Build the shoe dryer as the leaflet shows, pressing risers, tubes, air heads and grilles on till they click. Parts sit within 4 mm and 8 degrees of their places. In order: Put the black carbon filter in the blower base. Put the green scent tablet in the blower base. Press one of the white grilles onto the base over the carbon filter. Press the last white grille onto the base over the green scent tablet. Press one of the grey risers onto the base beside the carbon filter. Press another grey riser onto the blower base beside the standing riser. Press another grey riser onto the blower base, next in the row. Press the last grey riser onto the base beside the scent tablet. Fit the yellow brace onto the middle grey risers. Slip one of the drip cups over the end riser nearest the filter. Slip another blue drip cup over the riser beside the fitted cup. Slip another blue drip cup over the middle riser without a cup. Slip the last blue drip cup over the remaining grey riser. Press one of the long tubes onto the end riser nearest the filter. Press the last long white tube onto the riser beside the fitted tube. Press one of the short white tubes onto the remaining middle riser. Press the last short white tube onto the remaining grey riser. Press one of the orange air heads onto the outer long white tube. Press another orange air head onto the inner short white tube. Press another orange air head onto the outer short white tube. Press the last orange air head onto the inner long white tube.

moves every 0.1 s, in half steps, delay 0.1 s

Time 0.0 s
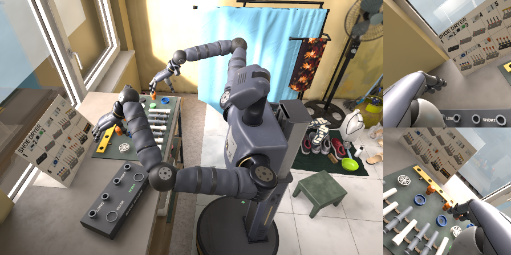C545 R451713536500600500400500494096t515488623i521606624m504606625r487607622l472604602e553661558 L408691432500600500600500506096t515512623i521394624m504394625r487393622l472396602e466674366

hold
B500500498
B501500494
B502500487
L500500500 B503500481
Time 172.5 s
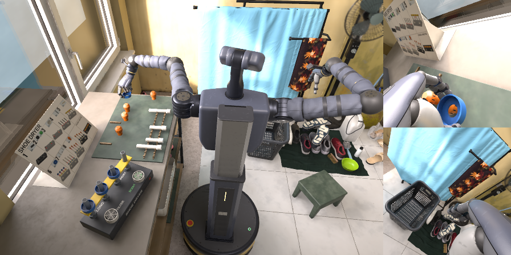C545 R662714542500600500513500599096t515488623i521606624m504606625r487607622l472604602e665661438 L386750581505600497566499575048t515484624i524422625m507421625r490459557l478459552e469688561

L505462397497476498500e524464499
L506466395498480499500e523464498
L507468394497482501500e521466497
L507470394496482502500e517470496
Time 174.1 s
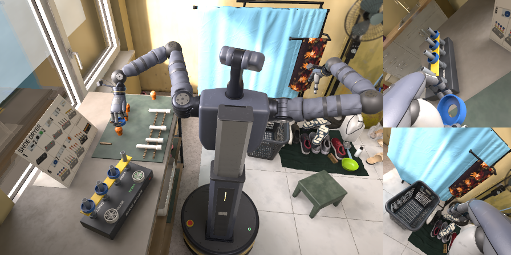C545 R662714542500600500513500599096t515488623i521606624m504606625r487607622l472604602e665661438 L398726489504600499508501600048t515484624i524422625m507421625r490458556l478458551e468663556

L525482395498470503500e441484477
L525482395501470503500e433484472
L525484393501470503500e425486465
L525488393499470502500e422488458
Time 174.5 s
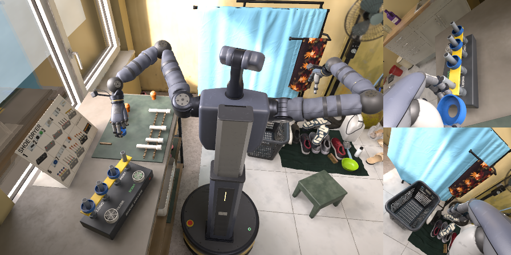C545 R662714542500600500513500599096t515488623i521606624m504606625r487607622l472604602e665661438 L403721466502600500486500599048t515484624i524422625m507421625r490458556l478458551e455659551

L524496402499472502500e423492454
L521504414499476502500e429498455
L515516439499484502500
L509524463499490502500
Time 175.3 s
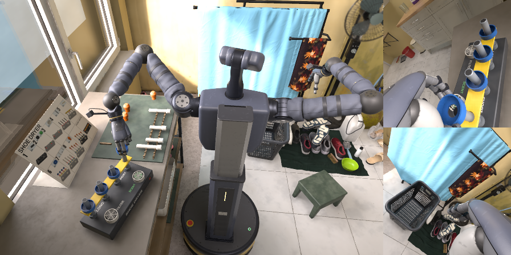C545 R662714542500600500513500599096t515488623i521606624m504606625r487607622l472604602e665661438 L409724443500600500464500593048t515484624i524422625m507421625r490458556l478458551e434657537

hold
L497504501
L497506501
L497508501
L498510499
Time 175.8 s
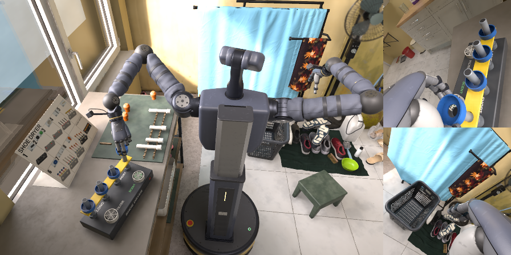C545 R662714542500600500513500599096t515488623i521606624m504606625r487607622l472604602e665661438 L409725443500600500464500593048t515484624i524422625m507421625r490458556l478458551e433658537

L500512500
L500512500
L500512500
L500512500
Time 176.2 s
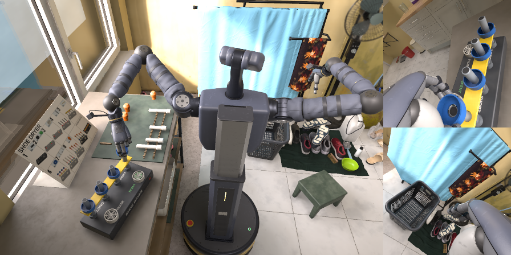C545 R662714542500600500513500599096t515488623i521606624m504606625r487607622l472604602e665661438 L408727443500600500464500593048t515484624i524422625m507421625r490458556l478458551e433658537

L500510500
hold
hold
L500502500
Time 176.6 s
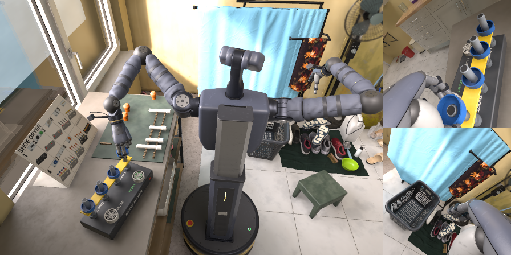C545 R662714542500600500513500599096t515488623i521606624m504606625r487607622l472604602e665661438 L408729443500600500464500593048t515484624i524422625m507421625r490458556l478458551e432659537

L500512500
L500524500e493500493
L500530500e491500492
L500534500e489504491
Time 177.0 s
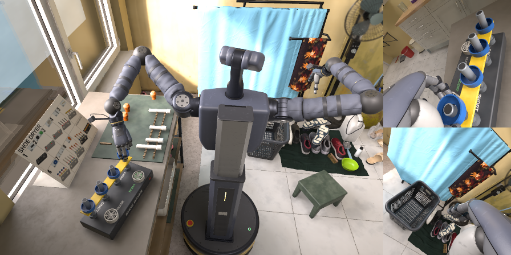C545 R662714542500600500513500599096t515488623i521606624m504606625r487607622l472604602e665661438 L408733443500600500464500593048t515484624i524422625m507421625r490458556l478458551e431659536

L500534500
L500534500
L500526500
L500518500
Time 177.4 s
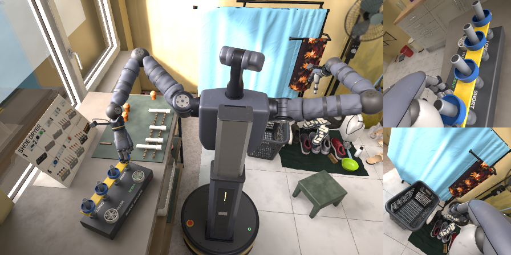C545 R662714542500600500513500599096t515488623i521606624m504606625r487607622l472604602e665661438 L408740443500600500464500593048t515484624i524422625m507421625r490458556l478458551e429660535

L500510500
hold
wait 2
L500498500t501489499i500506500m499506499
Lt501500500i500501500m500501500
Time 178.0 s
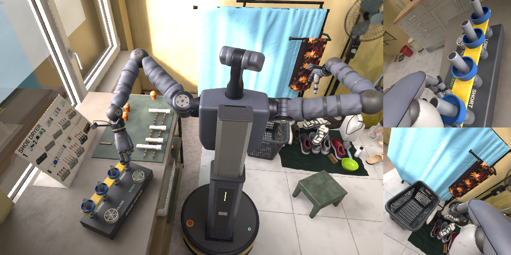C545 R662714542500600500513500599096t515488623i521606624m504606625r487607622l472604602e665661438 L408742443500600500464500593048t515484624i524422625m507421625r490458556l478458551e428661535

L500498500t500501500i500498500m500499500
L500494500t500502500i500497500m500497500
L500474500t500503500i500496500m500496500
L500450500t500507500i500494500m500493500r500501502l500501501
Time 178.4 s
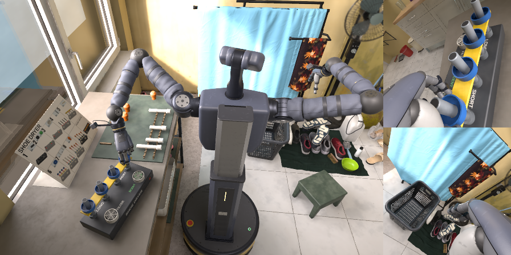C545 R662714542500600500513500599096t515488623i521606624m504606625r487607622l472604602e665661438 L408741443500600500464500593052t516487624i524420625m506420625r490458556l478458551e428661535

L500424500t500506500m500495500r500503503l500500503e524480510
L503410507499500497500t500494500i499505500m500505500r500502510l501503508e533478516
L515428533495508492500t500487500i499512500m500512500
L526460564491516487500i500512500m500512500r500499506
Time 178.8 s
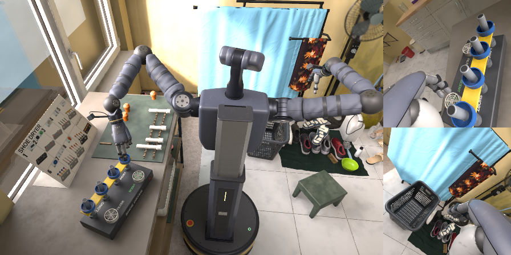C545 R662714542500600500513500599096t515488623i521606624m504606625r487607622l472604602e665661438 L409726443500600500464500593061t515491625i524416625m506415625r490461560l478459554e433658538

L531504583490520482500t500498500i500501500m500501500e581554574
L530542587492522476500t500491498i500504499m500504499r500499498l500499499e578566568
L528566579495522473500t500497500i500503500m500503500r500499500l500500501
L528576569501522472500t499500500i500501500m500502500r500500501l500500501
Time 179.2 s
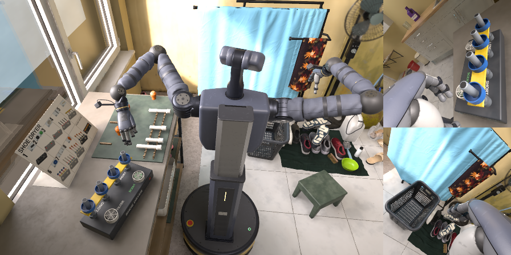C545 R662714543500600500513500599096t515488623i521606624m504606625r487607622l472604602e665661438 L415726459513599492479511597041t515480624i524425625m506424625r490460566l479461559e450667552

L531576564506522475500t500495499i500504499m500503499r500501500l501500500e550516522
L536574567511522479500t500501500i500501500m500501500r500501500l501500500e548500514
L540572568513520480500t501493499i500504499m500504499r500500499l500500499e546494513
L542570564513520482500t501487497i499506499m500506498r500500497l500500498e541494507
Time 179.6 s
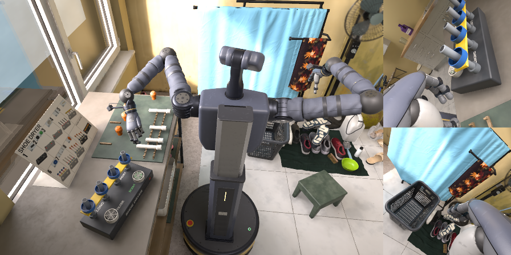C545 R662714542500600500513500599096t515488623i521606624m504606625r487607622l472604602e665661438 L423742474529595491497510599031t515475624i524430625m506429624r490460566l479461559e462672557

L535570553511518486500t500502501i500499501m500500501r500500501l500500501e527500505
L527568540509514489500i500497501r500500501l500500501e511508502
L515558526507508493500
L506544513
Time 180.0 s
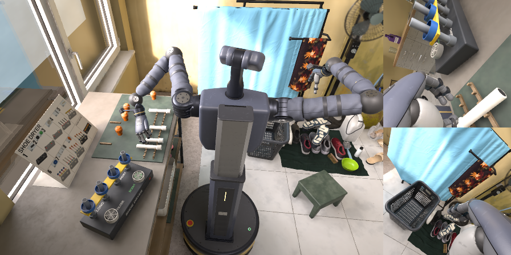C545 R662714542500600500513500599096t515488623i521606624m504606625r487607622l472604602e665661438 L431757485539592494511502599028t515474624i523430625m506430625r490460566l479461559e469673559

L502524504503500499500m500499500
L500508500
hold
hold
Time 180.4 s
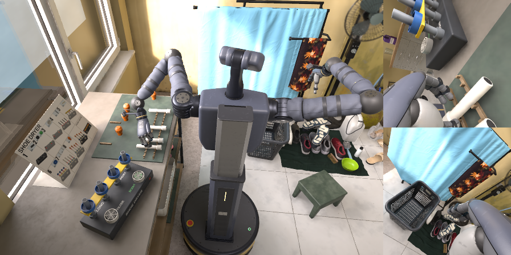C545 R662714542500600500513500599096t515488623i521606624m504606625r487607622l472604602e665661438 L432763487540591495512500599034t515478625i523429625m506429626r490460566l479461559e467675559

L499508497
L500518493
L500526496498498499500
L499528497
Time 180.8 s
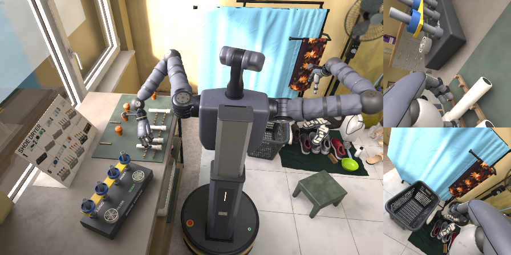C545 R662714542500600500513500599096t515488623i521606624m504606625r487607622l472604602e665661438 L432766486540591495512500599034t515478625i523429625m506429626r490460566l479461559e465678559

L500524500500500500500
L500518500t500494500i500504500m500505500
L500510500i500510500m500511500
L500504500t500494500i500507500m500506500
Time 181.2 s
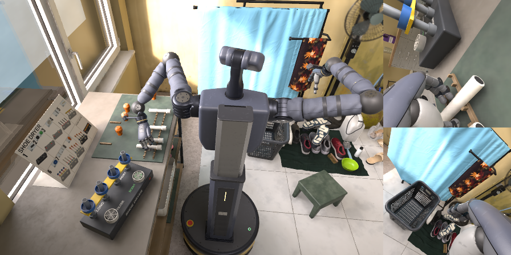C545 R662714542500600500513500599096t515488623i521606624m504606625r487607622l472604602e665661438 L432771486540591495512500599029t515475625i523431625m506431626r490460566l479461559e464680560

Lt500495500i500505500m500506500
Lt500495500i500501500m500501500
L500500500t500497499i500502499m500503499
Lt500492497i499505498m500505497r500499498l500499498
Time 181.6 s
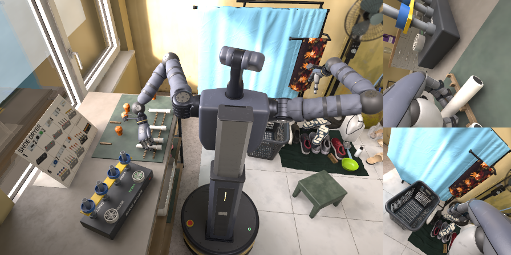C545 R662714542500600500513500599096t515488623i521606624m504606625r487607622l472604602e665661438 L432771486540591495512500599019t515471625i524436626m506436626r490460566l479461559e464681560

Lt501487496i499507498m500508497r500500497l501500497
Lt501487496i499507498r500500497l501500497
Lt501487496i499507498r500500497l501499498
Lm499507497r500500497l501500498
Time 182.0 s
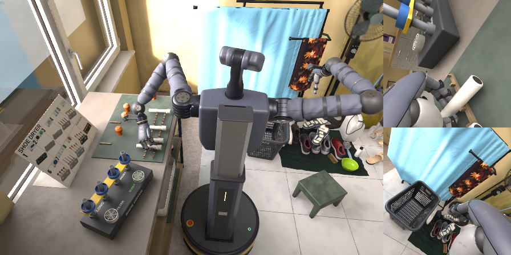C545 R662714542500600500513500599096t515488623i521606624m504606625r487607622l472604602e665661438 L432771486540591495512500599017t515470624i523438625m507438625r490460563l479461557e464681559

L500496500r500500497l500500498
L498474499r500500497l500500498e504478498
L495448497499498502500e512464496
L478428486494494510500r500499497l500499498e519472500
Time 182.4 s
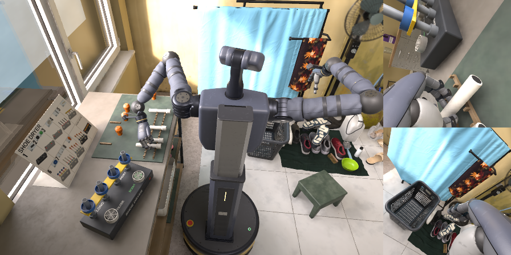C545 R662714542500600500513500599096t515488623i521606624m504606625r487607622l472604602e665661438 L432767486540591495512500599017t515470624i523438625m506438625r490460560l479460554e464679559

L458418476490490520500e516488501
L443422471486488526500e508500503
L436432467484486530500r499499499l500499499e494514501
L432438465484484530500
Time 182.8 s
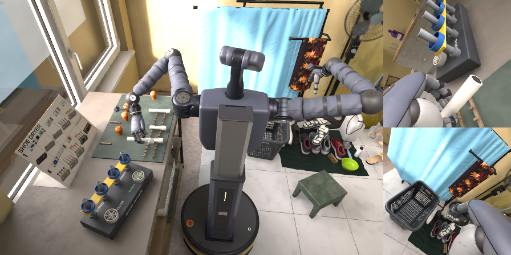C545 R662714542500600500513500599096t515488623i521606624m504606625r487607622l472604602e665661438 L422750481526596490503510599017t515470624i523438625m506438625r490459557l479459552e467675559

L433442463484484530500
L437446461483486532500r500499499l500499499
L439448457483486532500e469528497
L441450451485484531500e458524492
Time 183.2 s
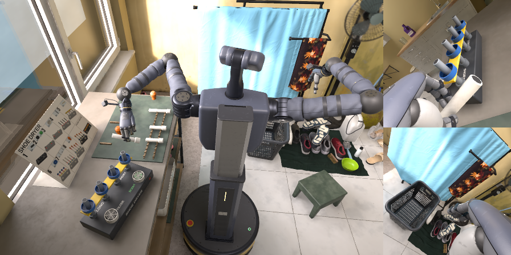C545 R662714542500600500513500599096t515488623i521606624m504606625r487607622l472604602e665661438 L407738472505598480488521597017t515470624i523438625m506438625r490458556l478458551e462681559

L445450444485484531500e450522485
L449452435485486531500e447522483
L452454430487486532500e445520482
L456456423486486534500e439514473
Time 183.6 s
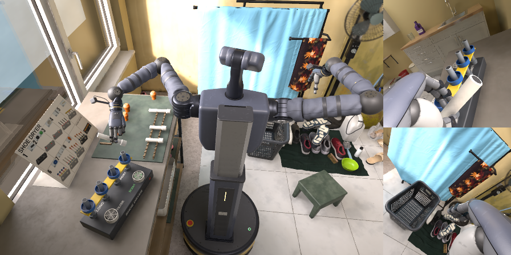C545 R662714542500600500513500599096t515488623i521606624m504606625r487607622l472604602e665661438 L394727459486594469472526592017t515470624i523438625m506438625r490458556l478458551e452686556

L461458415486486534500
L467460409487486532500
L469464405490486531500
L475466404489486533500e432502450
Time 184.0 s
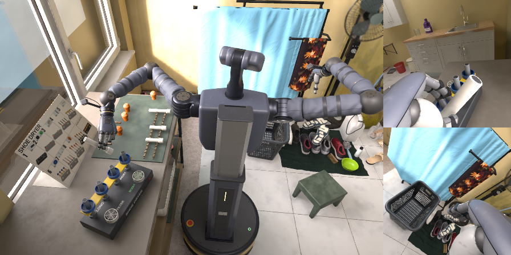C545 R662714542500600500513500599096t515488623i521606624m504606625r487607622l472604602e665661438 L385718440468585458456526586017t515470624i523438625m506438625r490458556l478458551e438689550

L481468403489484533500e436498448
L485474403489484533500
L490478402487484532500
L497482404487484532500
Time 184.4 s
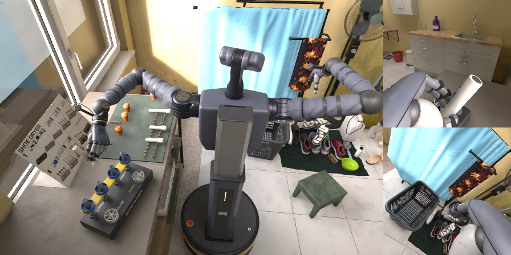C545 R662714542500600500513500599096t515488623i521606624m504606625r487607622l472604602e665661438 L381711418454572447440519578017t515470624i523438625m506438625r490458556l478458551e423689538

L500484406489484533500
L506490407489484533500e455500436
L510496409490484531500
L510508416491484530500
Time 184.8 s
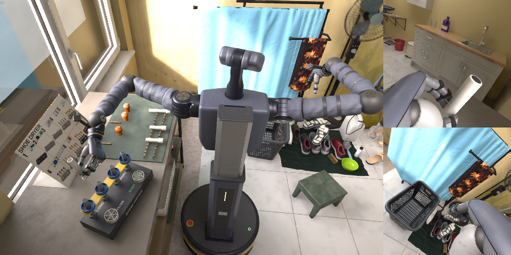C545 R662714542500600500513500599096t515488623i521606624m504606625r487607622l472604602e665661438 L381708397446554435428510568016t515470624i523438625m506438625r490458556l478458551e412691524

L509516425491486525500
L506526449494492517500
L504532472495496511500
L502522489
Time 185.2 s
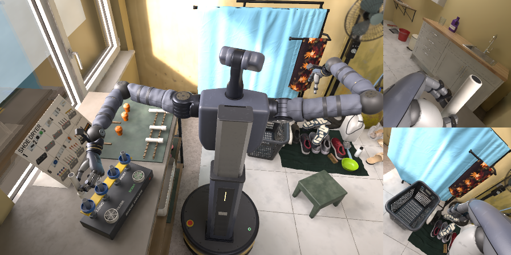C545 R662714542500600500513500599096t515488623i521606624m504606625r487607622l472604602e665661438 L382711383444542428421500562016t515470624i523438625m506438625r490458556l478458551e405692512

hold
hold
hold
L500502500
L502504501
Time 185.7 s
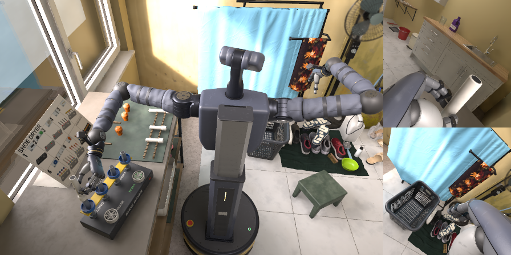C545 R662714542500600500513500599096t515488623i521606624m504606625r487607622l472604602e665661438 L382713382444540428421500561016t515470624i523438625m506438625r490458556l478458551e405693511

L503506499
L503510499
L500512500
L500512500
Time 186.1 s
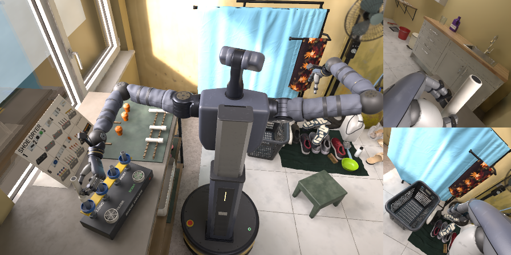C545 R662714542500600500513500599096t515488623i521606624m504606625r487607622l472604602e665661438 L383715382444540428421500561016t515470624i523438625m506438625r490458556l478458551e405693511

L500512500
L500510500501498498500
L497510501
L497508501499500497500
